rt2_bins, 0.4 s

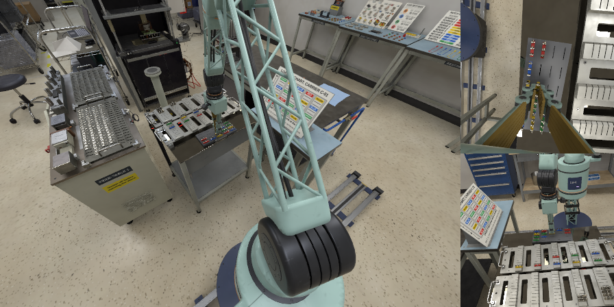R 759 -221 50, 0 0 -100, 100 0 0, 6. Camera 43 167 795, 53 -36 -77, -56 -83 0

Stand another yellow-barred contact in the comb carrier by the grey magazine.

0 129 127 148 128 128 128 255
